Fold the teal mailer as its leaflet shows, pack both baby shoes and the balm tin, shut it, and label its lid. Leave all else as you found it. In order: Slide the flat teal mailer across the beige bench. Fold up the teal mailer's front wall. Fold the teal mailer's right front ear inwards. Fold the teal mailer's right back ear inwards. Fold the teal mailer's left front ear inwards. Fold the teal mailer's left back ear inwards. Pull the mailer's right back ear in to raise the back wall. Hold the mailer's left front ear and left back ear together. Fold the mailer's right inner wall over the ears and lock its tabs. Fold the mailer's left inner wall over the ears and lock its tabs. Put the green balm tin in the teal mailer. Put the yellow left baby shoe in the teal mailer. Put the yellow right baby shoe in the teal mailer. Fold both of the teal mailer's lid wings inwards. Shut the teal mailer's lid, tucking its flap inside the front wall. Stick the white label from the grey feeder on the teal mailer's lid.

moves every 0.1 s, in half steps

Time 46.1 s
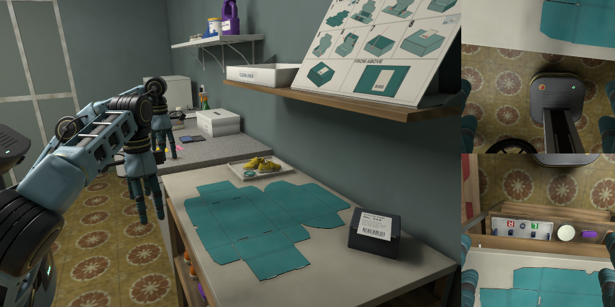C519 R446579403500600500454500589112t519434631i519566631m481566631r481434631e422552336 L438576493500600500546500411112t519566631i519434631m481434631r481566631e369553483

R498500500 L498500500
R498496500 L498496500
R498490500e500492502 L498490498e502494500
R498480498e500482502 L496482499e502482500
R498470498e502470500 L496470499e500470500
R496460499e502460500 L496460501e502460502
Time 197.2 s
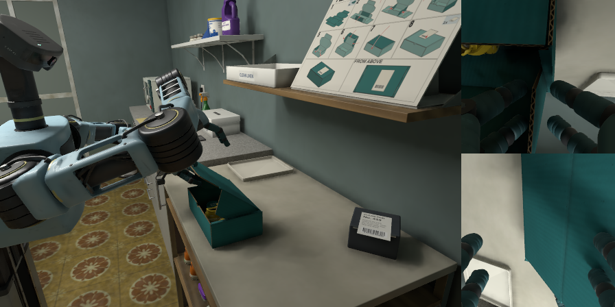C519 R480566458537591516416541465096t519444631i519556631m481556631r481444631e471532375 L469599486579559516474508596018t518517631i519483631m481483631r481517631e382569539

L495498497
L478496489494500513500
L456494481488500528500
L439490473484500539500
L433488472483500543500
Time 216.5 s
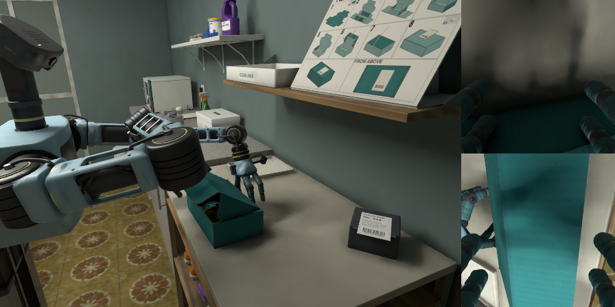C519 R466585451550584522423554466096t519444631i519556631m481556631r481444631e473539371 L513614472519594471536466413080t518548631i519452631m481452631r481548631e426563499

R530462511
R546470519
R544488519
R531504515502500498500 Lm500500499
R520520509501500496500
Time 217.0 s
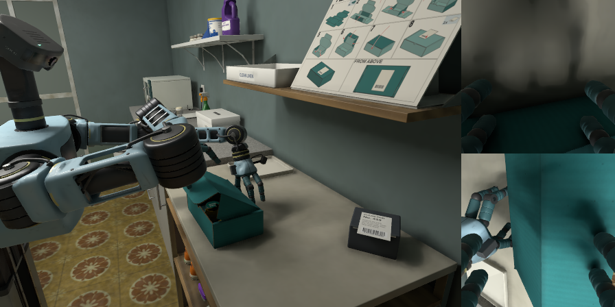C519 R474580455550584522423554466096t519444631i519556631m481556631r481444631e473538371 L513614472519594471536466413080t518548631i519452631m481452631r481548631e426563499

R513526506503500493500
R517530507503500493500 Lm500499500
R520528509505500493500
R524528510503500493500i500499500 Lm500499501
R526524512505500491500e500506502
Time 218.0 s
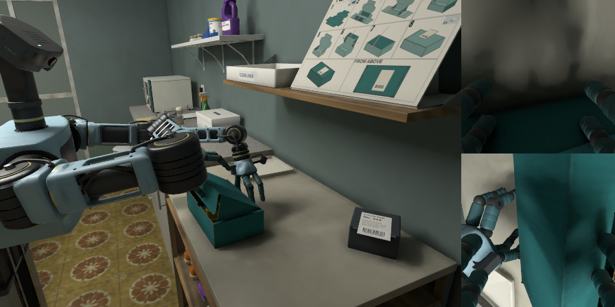C519 R482589458556579524428561468098t519444631i519558630m481558631r481444631e473542372 L513614472519594471536466413080t518548631i519452631m481452631r481548631e426563498

Rm500496501
Ri500495501
Rm500495501
R498504500502498500500
R496512499500496502500i500495501m500495501
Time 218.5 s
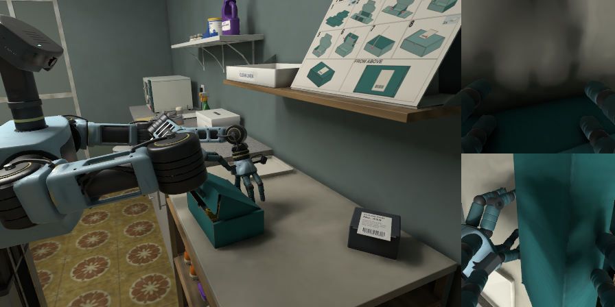C519 R482589458556579525428561468097t519444631i519557631m481557631r481444631e473542371 L513614472519594471536466413080t518548631i519452631m481452631r481548631e426563498

R493522497499496504500
R493530497495498509500i500496501m500496501
R495534497494500513500
R496534499493500517500i500497501m500497501
R485526492488500526500
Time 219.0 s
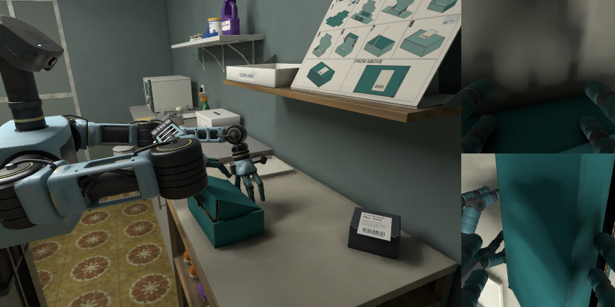C519 R481595458549584523424555465095t519444631i519555631m481555631r481444631e473545371 L513614472519594471536466413080t518548631i519452631m481452631r481548631e426563498

R465512483482500537500m500498501
R443498473477500548500i500498501
R430488469474498555500i500500501m500501500
R434496470476498552500i500502499m500502499
R450514478482498539500i500503499m500503499
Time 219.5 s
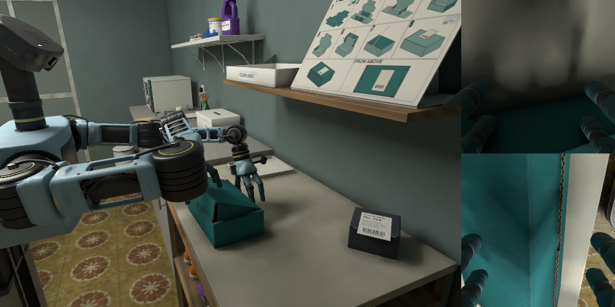C519 R471596453521597510412523459094t519444631i519554632m481554632r481444631e474546372 L513614472519594471536466413080t518548631i519452631m481452631r481548631e426563499

R467534485486500529500i500502499
R480542491489500520500
R487542494491500518500
R491536497492500515500
R493528497
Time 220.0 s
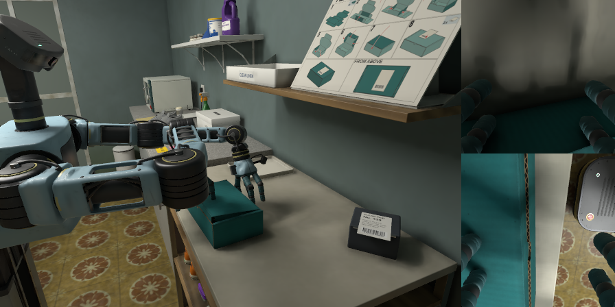C519 R467603451504600502410505457097t519443631i519556631m481556631r481443631e474551374 L513614472520594471536466413080t518548631i519452631m481452631r481548631e426563499

R496522499497500507500t500501501r500502501
R496514499
Rt500502501r500503501
R498504498
Rr500504500
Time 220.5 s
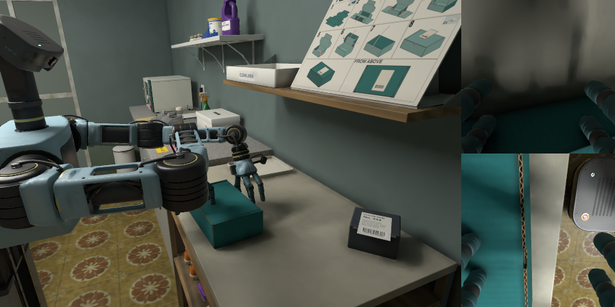C519 R466606451502600501410502457097t519443631i519556631m481556631r481443631e474552374 L513614472520594471536466413080t518548631i519452631m481452631r481548631e426563499

Rt500503500
hold
Rt500503500
R498496498t500508500i500494500m500494500r500508500 L496494501
R498474498t500513500i500488500m500488500r500514500 L499470504
R499448496t500513500i500488500m500488500r500513500 L500440510t500494500i500506500m500505500r500495500
R511420480503500495500t500513500i500488500m500488500r500513500 L497408521500496502500
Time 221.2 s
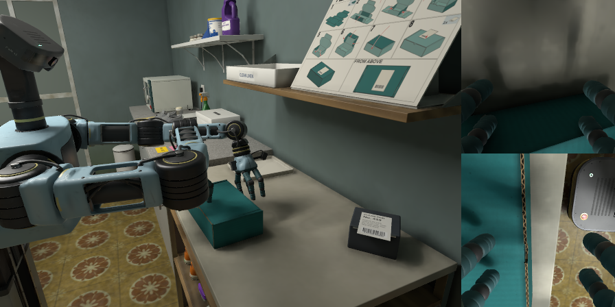C519 R467601450502600501410502457072t519457631i519545631m481545631r481457631e474551374 L513608473520594471536466413074t518545631i519455631m481454631r481546631e426561499

R528408459505500491500t500513500i500488500m500488500r500513500 L487394531501488504500t500494500m500505500r500495500
R551426427507500483500t500512500i500488500m500488500r500512500 L470410537503464508500t500495500i500505500m500505500r500495500
R569452402510500476500t500512500i500488500m500488500r500512500 L454440540506442513500t500495500i500505500m500505500r500495500
R581476386512500472500t500512500i500488500m500488500r500512500 L438472544507426519500t500495500i500505500m500505500r500495500
R586486379514500471500t500512500i500488500m500488500r500512500 L431488548507418521500t500495500i500505500m500505500r500495500
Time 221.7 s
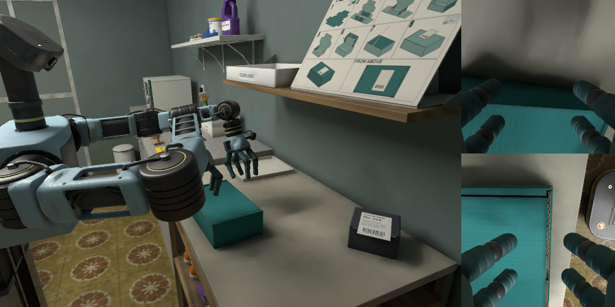C519 R479589434516598508411517458035t519476631i519528631m481528631r481474631e473546357 L506594481520596480564472429059t518537631i519462631m481461631r481539631e422555508

R585488377514500471500t500505500i500488500m500488500r500511500e461506358 L427494548507416521500t500495500i500505500m500505500r500495500
R585488377511500470500t500505500i500495500m500494500r500505500e449508362 L425496549507416521500t500495500i500505500m500505500r500495500
R585488377511502470500i500495500m500494500r500504500e439510372 L423496551508416523500t500495500i500505500m500505500r500495500
R586488379511502470500t500505499i500493498m500493498r500507498e430514382 L423496551508414523500t500495500i500505500m500505500r500495500
R584490379511502470500t500512496i500480493m500481493r500519493 L425496551508414523500t500495500i500505500m500505500r500495500
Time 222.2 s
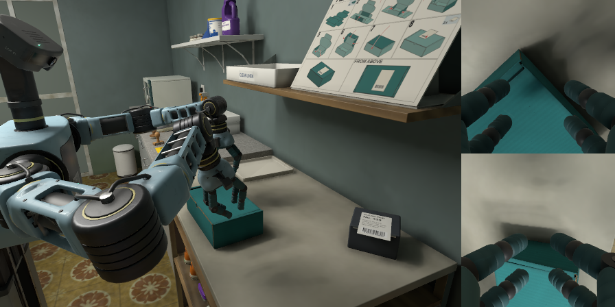C519 R498587409535592517417539461015t519485630i519516630m481516630r481485630e462548328 L491593491513599496597486478044t518529631i519469631m481468631r481532631e414554520

R579490388512500472500t500499500i500499500m500499500r500500501 L431498548507420521500t500495500i500505500m500505500r500495500
R556492418507500479500r500494502 L449498535506442515500t500495500i500505500m500505500r500495500
Rt500494502m500508503r500491503 L471500521504468510500t500495500i500505500m500505500r500495500
Lt500495500i500505500m500505500r500495500
Lt500495500i500505500m500505500r500495500
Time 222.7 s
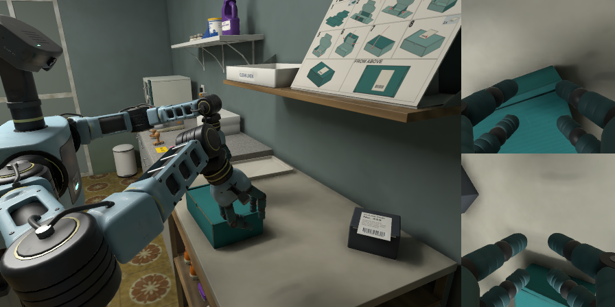C519 R507586396545587521422550463017t519483631i519516631m481516631r481484631e452550315 L483593497505600502599495509030t518522631i519476631m481475631r481525631e411553524

R498498502500500500500 Lt500495500i500505500m500505500r500495500
R496498501 Lt500495500i500505500m500505500r500495500
L496498499t500495500i500505500m500505500r500495500
Lt500495500i500505500m500505500r500495500
Lt500495500i500505500m500505500r500495500
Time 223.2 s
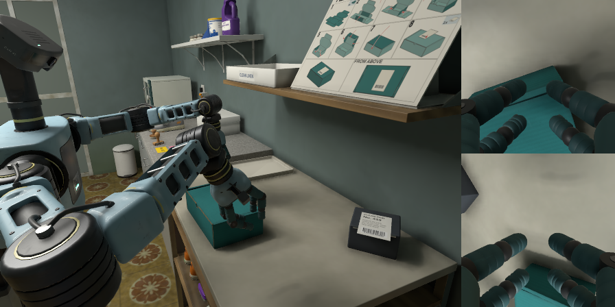C519 R507586396545587521422550463018t519483631i519517631m481516631r481484631e451550315 L483593497505600502599495509015t518514631i519483631m481482631r481518631e411553524

Lt500496500i500505500m500505500r500495500
Li500505500m500505500r500495500
Li500505500m500505500r500495500
Lt500497499i500504498m500505498r500496498
Lt500499500i500501500m500501500r500499500 B501499502
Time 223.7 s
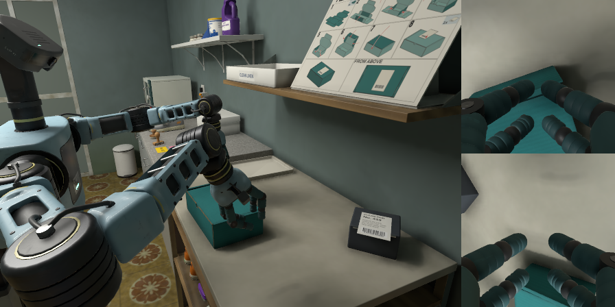C519 R507586396545587521422550463018t519483631i519517631m481516631r481484631e452550315 L483593497505600502599495509003t518509631i519490630m481489630r481511630e411553524

Lt500494497i500509496m500510496r500490496 B505491513
Lt500489495i500517492m500517492r500483492 B512479530
Lt500499499i500502499m500502499r500498499 B519467547
Lt500504502i500496502m500496502r500504502 B522463554
B520465550
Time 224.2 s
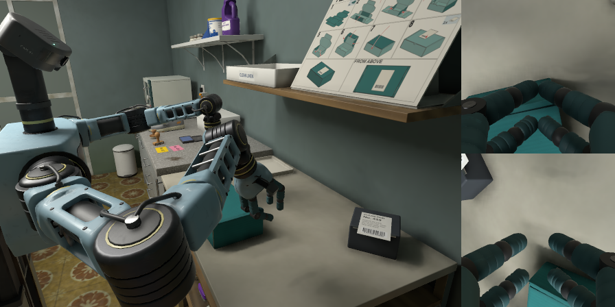C519 R521586406542587527427550453018t519483631i519517631m481517631r481484631e473550318 L484593503504600503597495522000t518508630i519492630m481492630r481508630e409553520

B514475536
Lr500501501
Li500499501
hold
hold
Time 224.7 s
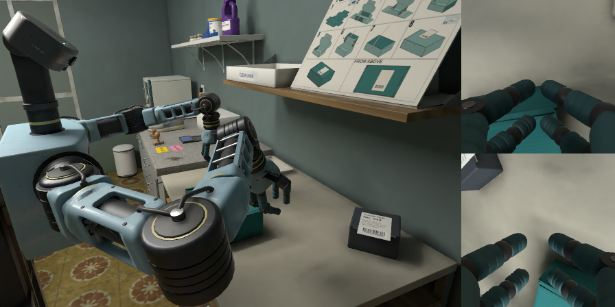C519 R523585410541587529430550450018t519483631i519517631m481517631r481484631e484550320 L482593505505600503596494526004t518510631i519490631m481490631r481510631e407553519

hold
hold
hold
hold
hold
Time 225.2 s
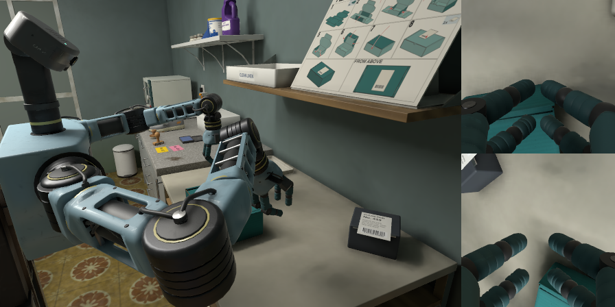C519 R525586410541587529429550450018t519483631i519517631m481517631r481484631e484550320 L483593504504600503596495526004t518510631i519490631m481490631r481510631e407553518

hold
hold
hold
R500500502
R509500507506500499500
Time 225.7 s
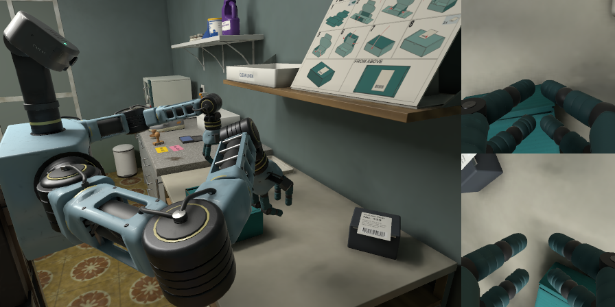C519 R525586410541587529429550450018t519483631i519517631m481517631r481484631e484550320 L483593504504600503596495526004t518510631i519490631m481490631r481510631e407553518

R529502518514502496500
R555506528525504494500
R584510533535506488500e503508508
R611514535544508483500e501504504
R632514527549508476500
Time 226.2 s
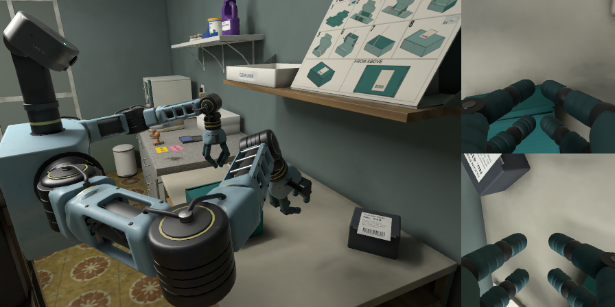C519 R540588416547577544431563464018t519483631i519517631m481517631r481483631e485551321 L483593505504600503596495526004t518510631i519490631m481490631r481510631e407553518

R646514515551506467500
R653514496552504459500e505518503
R652514475549500454500e503516504
R639514455544494448500e503514504
R615514437538488445500e501516506
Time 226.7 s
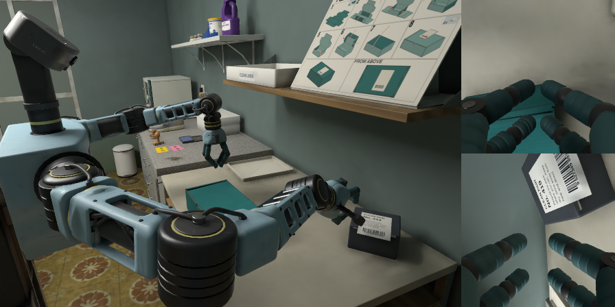C519 R571591415563542565453587490018t519483631i519517631m481517631r481483631e486554322 L483593505505600503596495526004t518510631i519490631m481490631r481510631e407553518

R585514425529482443500e503512506
R560514419522478446500e501518506
R532514420514472451500e501518504
R504520426509470458500e501516504
R488520435504470465500e501512504
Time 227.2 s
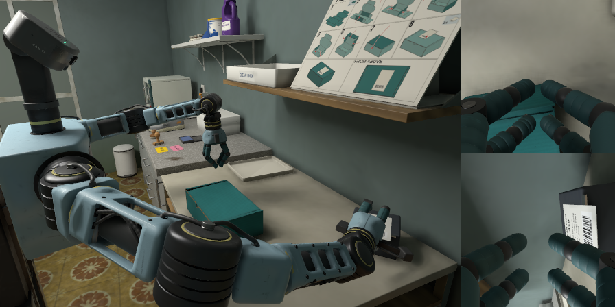C519 R581594400559510580486599497018t519483631i519517631m481517631r481483631e486557322 L483593504504600503596495526004t518510631i519490631m481490631r481510631e407553518

R479516447504474473500
R478512461501478482500
R482508475500484488500
hold
hold
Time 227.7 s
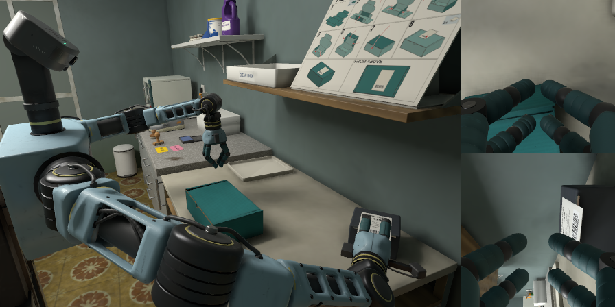C519 R577596393549504587498600497018t519483631i519517631m481517631r481483631e486558322 L483593504504600503596495526004t518510631i519490631m481490631r481510631e407553518

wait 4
R496496501
hold
hold
R496496501
hold
hold
R502534510
R507566521
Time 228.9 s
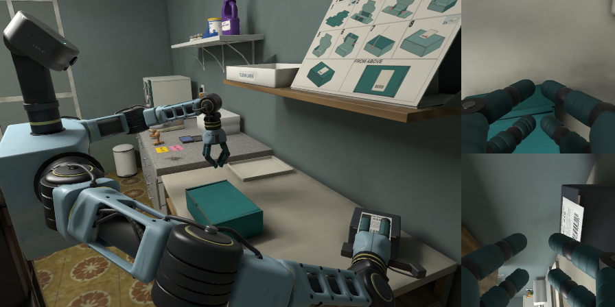C519 R577596393549504587498600497018t519483631i519517631m481517631r481483631e486559323 L483593504504600503596495526004t518510631i519490631m481490631r481510631e407553518

R519582544
R530570562
R533542568
R528518560
R517502540
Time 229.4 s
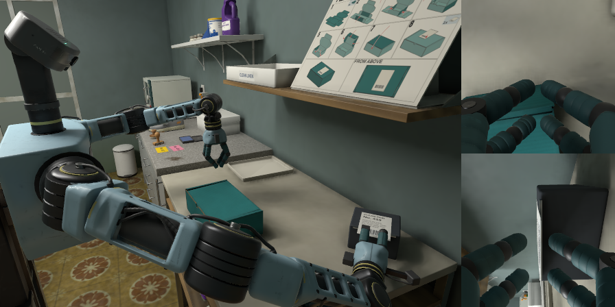C519 R583609404549503587498600497018t519483631i519517631m481517631r481483631e493567338 L484593505504600503596495526004t518510631i519490631m481490631r481510631e407553518

hold
hold
Rt500505500i500496500m500495500r500505500
hold
Rt500505500i500496500m500495500
